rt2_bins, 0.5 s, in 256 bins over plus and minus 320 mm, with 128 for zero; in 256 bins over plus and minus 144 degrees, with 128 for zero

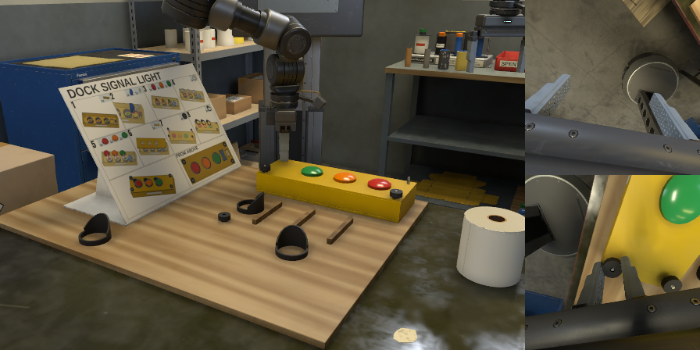R 354 -44 78, 0 0 -100, 100 2 0, 24. L 321 463 284, 0 0 -100, 0 -100 0, 110. Base. Camera 1537 -102 458, -94 1 -34, 1 100 0

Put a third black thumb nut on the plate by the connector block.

0 128 128 128 128 128 89 176 128 128 128 128 128 128 0 128 128 128
